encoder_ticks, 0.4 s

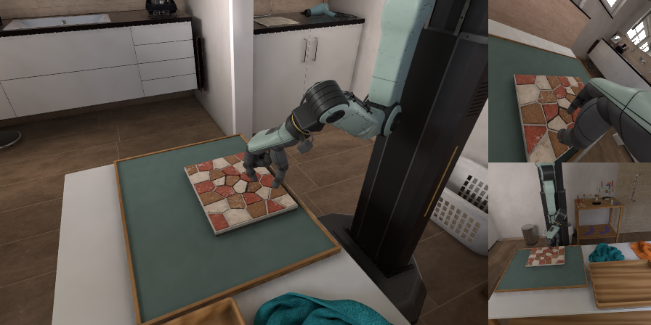R joints -23 -9 130 -36 -104 56, 443 34 74, 1 -1 -100, 68 -73 1, 25, tips 20 24 149, 20 83 150, 8 54 77, -13 51 69. Torso joints 593. Base. Camera 713 590 554, -30 -77 -57, -93 37 -1
1784,1948,3524,1635,870,2686,25,20,24,149,20,83,150,8,54,77,-13,51,69,593,0,0,2048

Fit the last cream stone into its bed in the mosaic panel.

1865,1928,3646,1701,871,2498,20,20,28,149,20,83,150,8,52,87,-13,48,78,593,0,0,2048
